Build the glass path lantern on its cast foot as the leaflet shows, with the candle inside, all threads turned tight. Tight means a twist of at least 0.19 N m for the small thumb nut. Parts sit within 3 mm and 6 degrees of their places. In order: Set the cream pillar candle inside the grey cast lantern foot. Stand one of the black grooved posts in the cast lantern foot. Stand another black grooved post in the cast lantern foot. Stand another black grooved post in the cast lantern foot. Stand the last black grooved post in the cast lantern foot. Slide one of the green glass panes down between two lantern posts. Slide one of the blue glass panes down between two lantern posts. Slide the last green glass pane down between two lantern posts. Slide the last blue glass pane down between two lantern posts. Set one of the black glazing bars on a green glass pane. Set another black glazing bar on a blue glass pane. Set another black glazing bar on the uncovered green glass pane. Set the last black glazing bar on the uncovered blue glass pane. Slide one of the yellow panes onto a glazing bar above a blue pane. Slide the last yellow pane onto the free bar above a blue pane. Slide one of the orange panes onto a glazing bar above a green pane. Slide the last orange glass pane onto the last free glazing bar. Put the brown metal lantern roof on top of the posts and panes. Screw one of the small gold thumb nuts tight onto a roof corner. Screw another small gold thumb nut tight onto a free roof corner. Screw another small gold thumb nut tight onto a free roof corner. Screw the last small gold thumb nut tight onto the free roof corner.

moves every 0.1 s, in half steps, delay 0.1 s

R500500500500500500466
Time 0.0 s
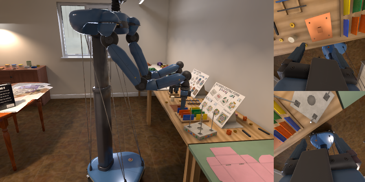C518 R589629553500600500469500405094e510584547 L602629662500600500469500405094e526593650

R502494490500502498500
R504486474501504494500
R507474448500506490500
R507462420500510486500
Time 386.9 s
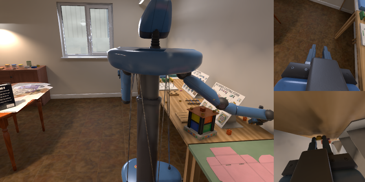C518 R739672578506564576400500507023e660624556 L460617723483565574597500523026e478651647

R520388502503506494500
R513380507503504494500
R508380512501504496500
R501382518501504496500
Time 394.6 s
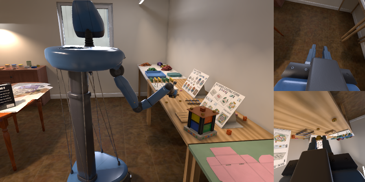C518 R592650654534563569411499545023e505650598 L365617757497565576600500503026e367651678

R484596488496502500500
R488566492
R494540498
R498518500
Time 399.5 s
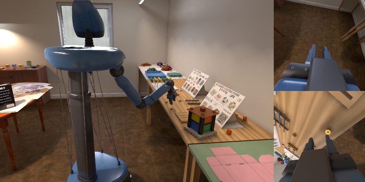C518 R591661652523592533448540425043e511644607 L365617757497565576600500503026e367651678

R494502494452412490500
R492514494460426502500
R494528496468446510500
R494532496480472514500
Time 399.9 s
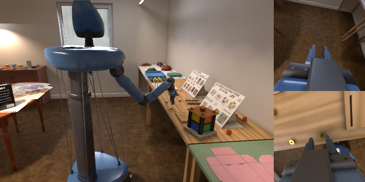C518 R590662651516598513504513401043e516639613 L365617757497565576600500503026e367651678

R496528498490492512500
R498516498498500506500
hold
hold
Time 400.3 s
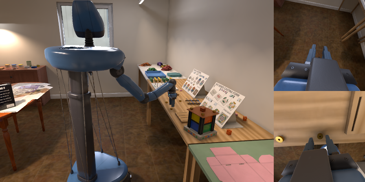C518 R589668650505600502521501402043e518637615 L365617757497565576600500503026e367651678

R500498500500500500500
hold
hold
hold
R498510498498500504500
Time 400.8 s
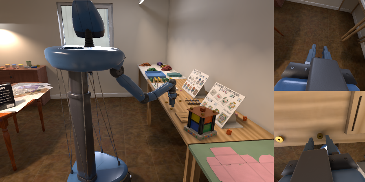C518 R589668650505600502521501402043e518637615 L365617757497565576600500503026e367651678

R498520498496500510500
R500532498496500508500
R500540500
R498534500
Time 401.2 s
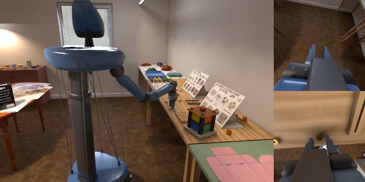C518 R588674650500600500521500402043e519636616 L365617757497565576600500503026e367651678

R498522500500500500470
R500512500
hold
hold
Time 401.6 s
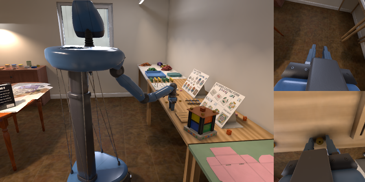C518 R588679650500600500521500402043e518637615 L365617757497565576600500503026e367651678

hold
hold
hold
hold
R500482498500496500500
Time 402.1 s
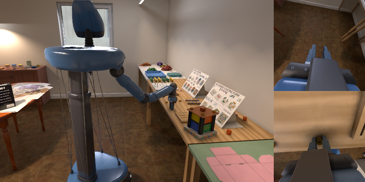C518 R588679650500600500521500402023e518637615 L365617757497565576600500503026e367651678

R502460494500488498500
R514434480504466486500
R526416462506442474500
R536412440502428468500
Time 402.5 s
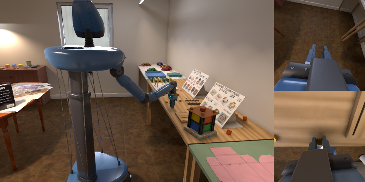C518 R589673649502600501529500404023e518637614 L365617757497565576600500503026e367651678

R545416422496424466500
R549426412488424470500
R551434408480428474500
R551438404476430476500
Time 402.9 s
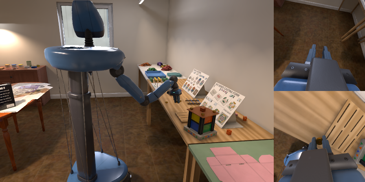C518 R599652632526596508578484439023e520639606 L365617757498565576600500503026e367651678

R551438400472432478500
R551440400468434484500
R549442400466434488500
R549442400464434490500
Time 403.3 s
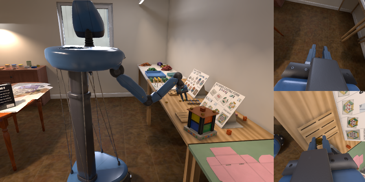C518 R610638610537593505593464491023e527634597 L365617757497565576600500503026e367651678

R549442398464434494500
R547446398464434500500
R545450398464432506500
R543456402468428518500
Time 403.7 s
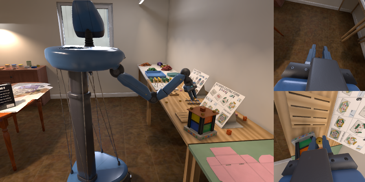C518 R621626587539592500582466547023e537623587 L365617757498565576600500503026e367651678

R537464408472428528500
R522482436484446530500
R508498468494468528500
R502504486498478528500
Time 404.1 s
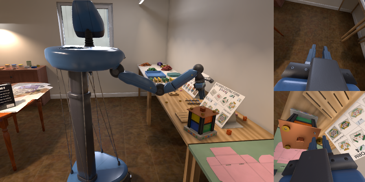C518 R629619567521598498552490585023e548602577 L365617757498565576600500503026e367651678

R500504486500480528500
R500508488500482522500
R500518492500488512500
R500522498500494504500
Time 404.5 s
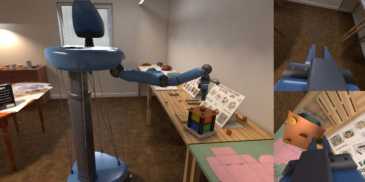C518 R629620564501600499538500592023e553584575 L365617757497565576600500503026e367651678

R500512500
hold
hold
hold
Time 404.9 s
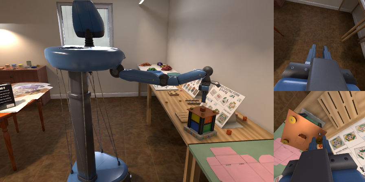C518 R629623564499600499536501593023e553584575 L365617757497565576600500503026e367651678

hold
hold
R496502502
R492504504500500498500
R494512504
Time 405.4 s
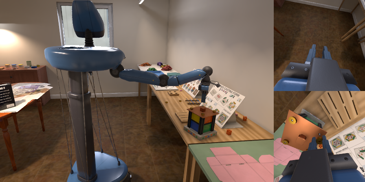C518 R629623564500600499536501593023e553585575 L365617757497565576600500503026e367651678

R498520500
R500524500
R500522500
R500518500
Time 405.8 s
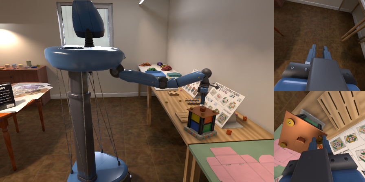C518 R628628564500600500536500593023e552590576 L365617757497565576600500503026e367651678

R500516498
R500514498
R500514500
R500516500
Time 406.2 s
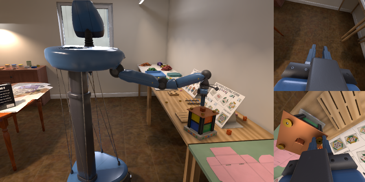C518 R628630564501600499536500593023e551591576 L364617757498565576600500503026e367651678

hold
hold
R502510498
R502504498
R502502500
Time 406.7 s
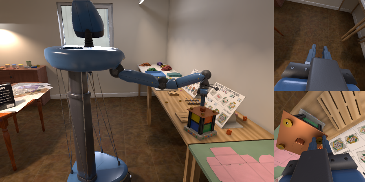C518 R628630564501600499536500593023e551591576 L364617757498565576600500503026e367651678

R502502502
R500502502
R496502502
R496502500
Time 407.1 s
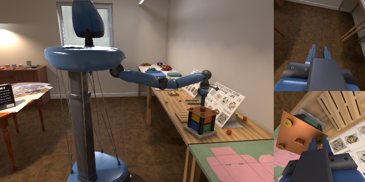C518 R628630564501600499536500593023e551591576 L365617757497565576600500503026e367651678

R496502498
R498502496
R502502494
R504502496
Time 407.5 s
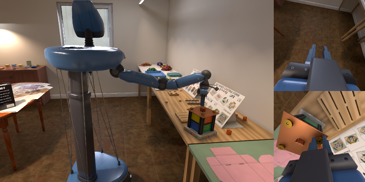C518 R628630564501600500536500593023e551592576 L364617757497565576600500503026e367651678

R504504500
R502510502
R500514502
R500516502
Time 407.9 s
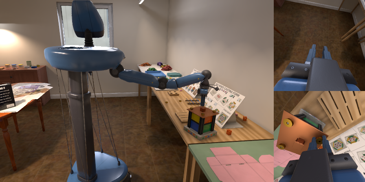C518 R628630564501600499536500593023e551591575 L364617757498565576600500503026e367651678

hold
hold
R500502502
R500486502
R500460500
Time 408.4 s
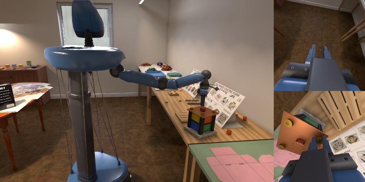C518 R628630564501600499536500593023e551591576 L364617757497565576600500503026e367651678

R498438500
R500438500500500492500
R502456500500500488500
R500492500500500498500
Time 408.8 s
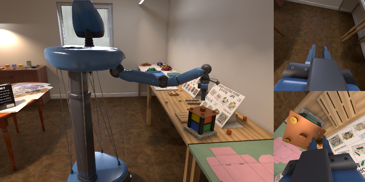C518 R628618564504600499536499593023e552587575 L364617757497565576600500503026e367651678

R498522500500500510500
R500530500500500510500
R500522500
R498510500
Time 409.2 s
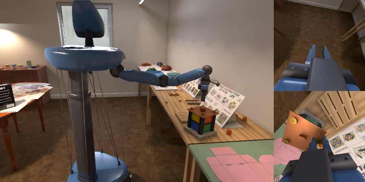C518 R629622564500600499536501593023e552586575 L365617757497565576600500503026e367651678

hold
hold
hold
hold
R500514500
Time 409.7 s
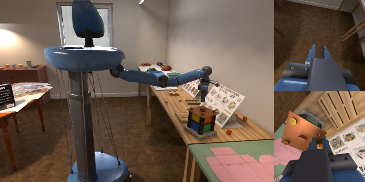C518 R628623564500600499536500593023e552587576 L365617757497565576600500503026e367651678

R498526500
R498528500
R500524500
R500518500
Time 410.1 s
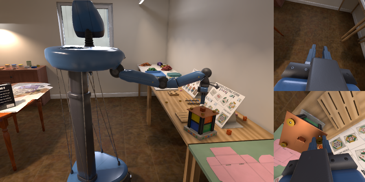C518 R628627564500600499536501593023e552590576 L365617757497565576600500503026e367651678

R500516500
R500514500
R498514500
R498516498
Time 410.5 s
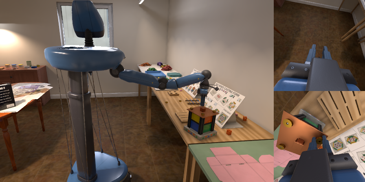C518 R628630564501600499536500593023e551591576 L364617757498565576600500503026e367651678

hold
hold
R500510498
R502506498
R502504500
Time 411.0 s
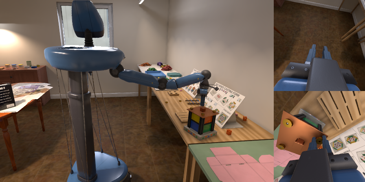C518 R628630564501600499536500593023e551591576 L364617757498565576600500503026e367651678

R502504502
R500504502
R496504502
R496504500
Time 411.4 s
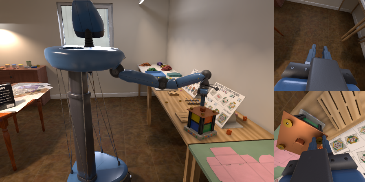C518 R628630564500600499536501593023e551591576 L365617757498565576600500503026e367651678

R496504498
R498504496
R500504496
R502504496
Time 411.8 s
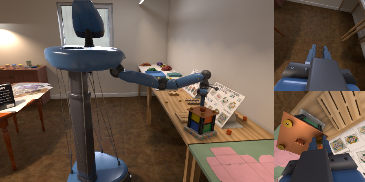C518 R628630564501600499536500593023e551592576 L365617757497565576600500503026e367651678

R504506498
R502510500
R500514500
R500516500
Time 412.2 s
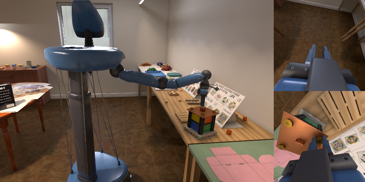C518 R628630564500600499536500593023e551591576 L364617757498565576600500503026e367651678

hold
hold
R500502500
R500484500
R500458500
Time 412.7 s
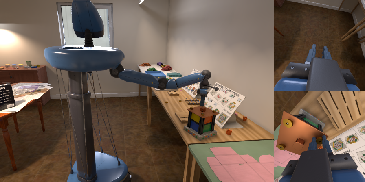C518 R628630564501600499536500593023e551591576 L364617757498565576600500503026e367651678

R498442500
R498454500
R498480500
R502506498
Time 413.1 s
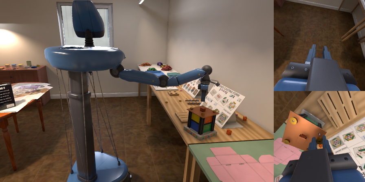C518 R628621564500600499536500593023e553586575 L365617757497565576600500503026e367651678

R504520498
R502516500
hold
R498496500
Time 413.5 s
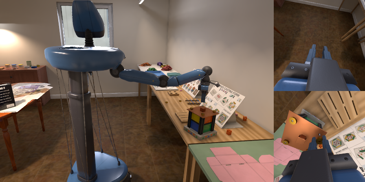C518 R629623564500600499536501593023e552586575 L365617757497565576600500503026e367651678

hold
hold
hold
R500514500
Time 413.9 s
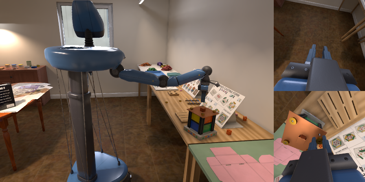C518 R628623564500600499536501593023e552587575 L365617757497565576600500503026e367651678

R502524500
R502526500
R500522500
R498520500
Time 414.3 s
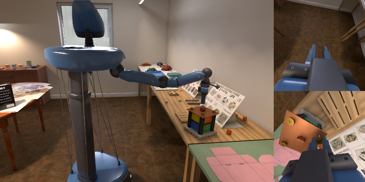C518 R629626564500600499536501593023e552588575 L365617757497565576600500503026e367651678

R500516500
R500514500
R500512500
R500508500502498500500
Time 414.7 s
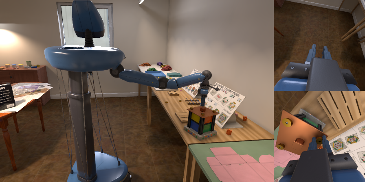C518 R629631564500600499536501593023e551591576 L365617757497565576600500503026e367651678

hold
hold
hold
hold
R500502500
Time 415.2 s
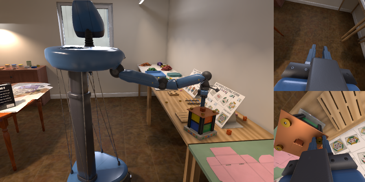C518 R629632564500600500535500594023e551591575 L365617757497565576600500503026e367651678

R500506500500508500500
R500506500500548500500
R500504502500588500500
R502504502500606500500
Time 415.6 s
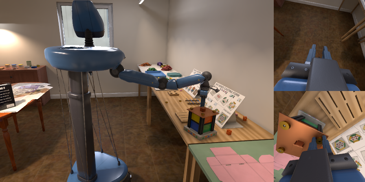C518 R629632564500600500549500587023e551591575 L365617757497565576600500503026e367651678

R502504502500610500500
R502504502500610500500
R504504502500610500500
R504504502500610500500
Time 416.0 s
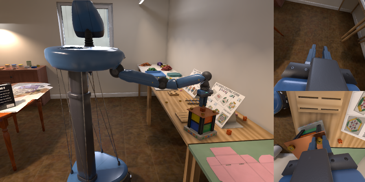C518 R629632564500600500594500533023e552590576 L364617757498565576600500503026e367651678

R506504502500610500500
R506504500500610500500
R506504500500608498500
R506504500500610498500
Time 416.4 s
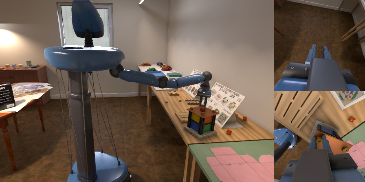C518 R629633564499600500582500443023e552588576 L364617757498565576600500503026e367651678

R506504498500610498500
R506504498500610498500
R506504498500610498500
R506504496500610498500
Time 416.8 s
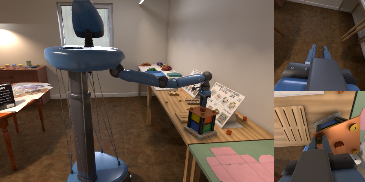C518 R629633564499600500513500401023e552588575 L364617757498565576600500503026e367651678

R506504496500610498500
R504504496500610498500
R504504496500610498500
R504504496500610498500
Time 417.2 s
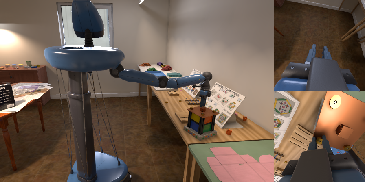C518 R629633564499600500443500418023e552588575 L364617757498565576600500503026e367651678

R502504496500610498500
R502504496500612500500
R500504496500610500500
R500504496500610498500
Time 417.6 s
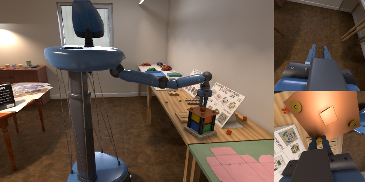C518 R629633564499600501400499498023e552589575 L364617757497565576600500503026e367651678

R500504496500610500500
R500502498500610500500
R498502498500612500500
R498502498500612500500
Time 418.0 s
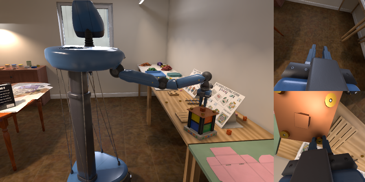C518 R629633564500600501431500573023e551590575 L364617757497565576600500503026e367651678

R498502500500602500500
R498502500500562500500
hold
R498502498500504500500
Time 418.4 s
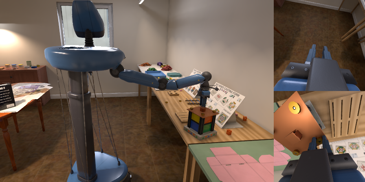C518 R629633564501600500494500600023e551592575 L365617757497565576600500503026e367651678

hold
hold
R498502498500498500510
R498502498500498500509
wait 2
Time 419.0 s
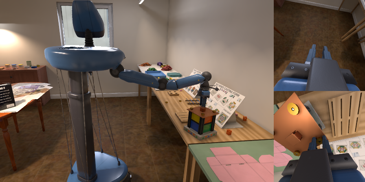C518 R629633564501600500495500600023e551592575 L365617757497565576600500503026e367651678

hold
R500500500500500500500
hold
hold
hold
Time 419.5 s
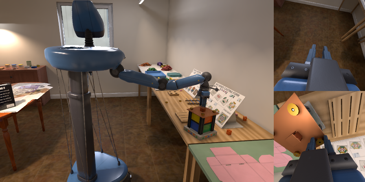C518 R628633564500600500495500600032e551592575 L365617757497565576600500503026e367651678

hold
R500498500
hold
R500498500
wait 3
R500500500500454500500
R502500500500406500500
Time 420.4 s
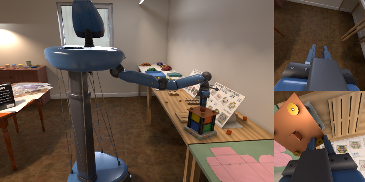C518 R629633564501600500495500600032e551592575 L365617757497565576600500503026e367651678

R502500500500390500500
R500500500498390500500
R500500500498392500500
R502500500500390500500
